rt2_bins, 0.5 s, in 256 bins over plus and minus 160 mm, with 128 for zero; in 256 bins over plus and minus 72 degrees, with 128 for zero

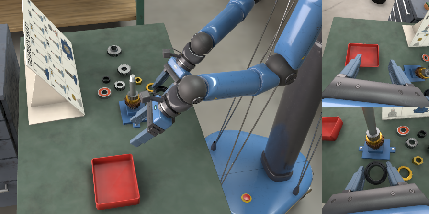R 484 46 70, 65 17 -74, 25 -97 0, 57. L 614 309 188, 66 -11 -74, -17 -99 0, 74. Base. Camera 740 1128 1155, -16 -67 -72, -98 21 3

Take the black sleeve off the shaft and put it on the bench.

0 127 128 92 128 128 132 62 128 128 128 128 128 128 54 128 128 128
